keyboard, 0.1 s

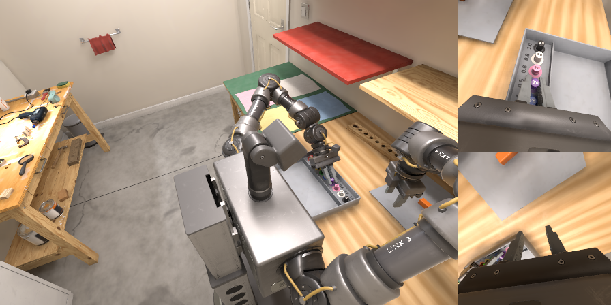R 434 713 433, 0 100 0, -1 0 -100, 44. L 307 822 600, 22 69 -69, -95 0 -31, 14. Base. Camera 860, -11 70 71, 99 16 0

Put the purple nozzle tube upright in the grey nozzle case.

L> z13
